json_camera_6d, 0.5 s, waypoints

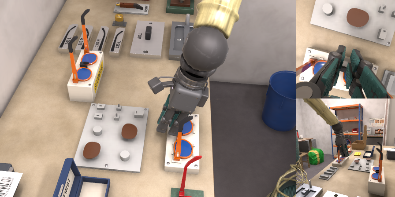R 50 61 832, -26 68 68, 11 -68 72, 13. Camera 684, 2 -73 -69
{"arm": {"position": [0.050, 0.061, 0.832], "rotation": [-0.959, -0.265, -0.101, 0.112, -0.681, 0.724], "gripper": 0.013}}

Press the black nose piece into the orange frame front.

{"arm": {"position": [0.057, 0.073, 0.842], "rotation": [-0.959, -0.266, -0.101, 0.113, -0.681, 0.724], "gripper": 0.000}}
